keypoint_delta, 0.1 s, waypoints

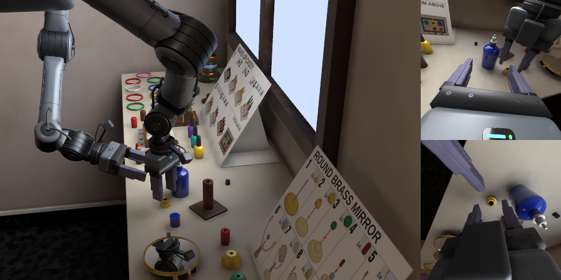R -129 749 1183, 0 100 0, 54 0 84, 48. L -185 723 1260, 95 26 -15, -16 0 -99, 78. Base. Camera 799, 0 45 89, 100 1 0

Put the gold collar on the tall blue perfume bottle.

R500510500500500500500500500 L501501500 B500500500
